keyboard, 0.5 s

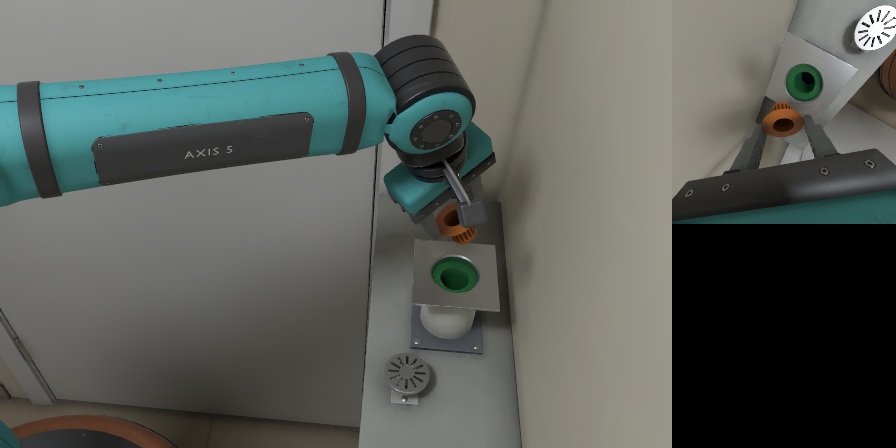R 137 583 551, 28 93 23, -79 36 -50, 53. Camera 739, 0 74 68, 100 0 0

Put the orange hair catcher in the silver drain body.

> d2 f1 s20 i7 e13 j11 x5
